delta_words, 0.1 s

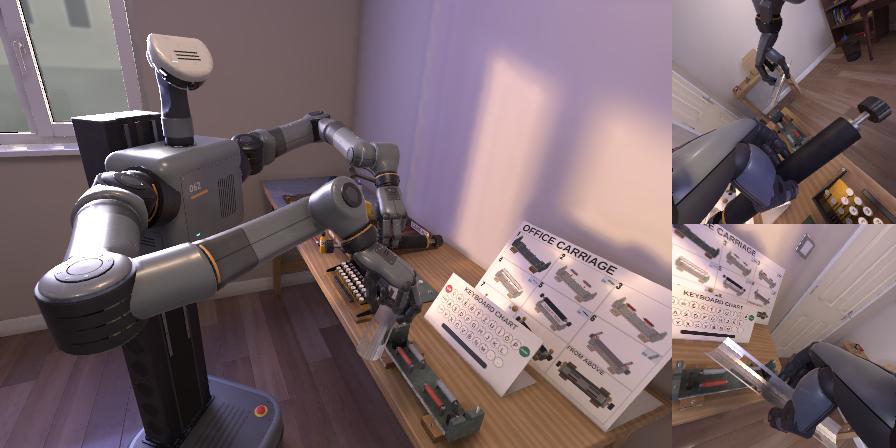R 115 394 508, 0 100 -2, 92 -1 -38, 34, tips 17 21 123, 26 72 124, 6 72 124, -13 41 61. L 146 396 801, 1 100 0, -22 0 98, 30, tips 16 -25 123, 26 -72 125, 6 -72 125, -14 -43 56. Base. Camera 630, 2 41 91, 100 -5 0

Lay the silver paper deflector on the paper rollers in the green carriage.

R down 1 near 1 tipaway 0 close 15t500504499i500498500m500498499r500500500 L right 1 up 1 near 2 tipaway 0 close 15t503475491i499514497m500512496r500500500 B500500499
